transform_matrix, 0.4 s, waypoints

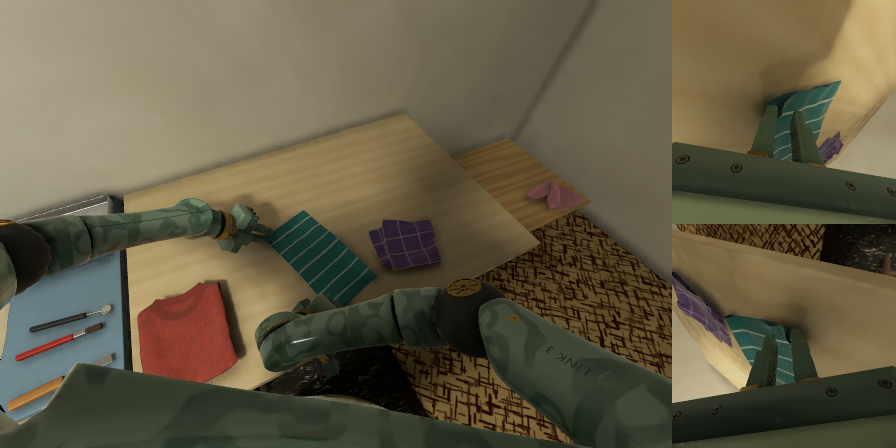R 338 49 808, 57 -31 -76, -58 50 -64, 17. L 515 256 807, 39 -52 -76, 58 -50 64, 17. Base. Head 8 54. Camera 111 10 1457, 58 8 -81, 14 -99 0
right matrix: -0.578 -0.581 0.572 0.338 -0.809 0.500 -0.310 0.049 -0.106 -0.642 -0.759 0.808; gripper: 0.017
left matrix: 0.711 0.585 0.391 0.515 0.695 -0.498 -0.518 0.256 -0.108 0.640 -0.761 0.807; gripper: 0.017
base: 0.000 0.000 0.000
head: 0.140 0.942

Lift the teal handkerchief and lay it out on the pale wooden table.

right matrix: -0.583 -0.604 0.543 0.319 -0.805 0.521 -0.285 0.063 -0.111 -0.603 -0.790 0.823
left matrix: 0.705 0.609 0.362 0.496 0.700 -0.518 -0.491 0.271 -0.112 0.600 -0.792 0.824
head: 0.139 0.941
